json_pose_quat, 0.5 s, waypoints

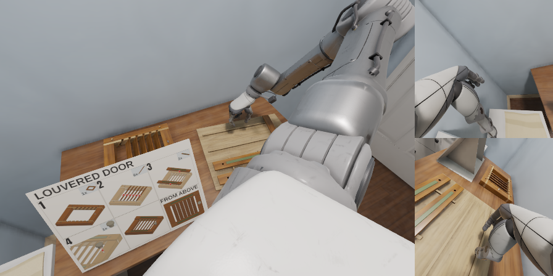R 330 -635 90, -9 -13 -99, 66 74 -16, 28, tips 14 20 134, 17 81 136, 7 47 80, -11 43 71. L 582 303 579, 0 0 -100, -100 0 0, 104, tips 9 10 133, 25 -112 135, 6 -113 135, -11 -113 131. Base. Head -54 50. Camera 99 -64 691, 38 -52 -77, -81 -59 0
{"right": {"position": [0.330, -0.635, 0.090], "rotation": [0.020, -0.355, -0.932, 0.077], "gripper": 0.028, "thumb": [0.014, 0.020, 0.134], "index": [0.017, 0.081, 0.136], "middle": [0.007, 0.047, 0.080], "ring": [-0.011, 0.043, 0.071]}, "left": {"position": [0.582, 0.303, 0.579], "rotation": [0.001, 0.707, -0.707, -0.001], "gripper": 0.104, "thumb": [0.009, 0.010, 0.133], "index": [0.025, -0.112, 0.135], "middle": [0.006, -0.113, 0.135], "ring": [-0.011, -0.113, 0.131]}, "base": [0.000, 0.000, 0.000], "head": [-0.941, 0.870]}

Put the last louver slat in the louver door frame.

{"right": {"position": [0.220, -0.768, 0.073], "rotation": [-0.011, -0.374, -0.927, -0.017], "thumb": [0.013, 0.020, 0.134], "index": [0.017, 0.082, 0.136]}, "left": {"rotation": [0.000, 0.707, -0.707, 0.000]}, "head": [-0.939, 0.869]}
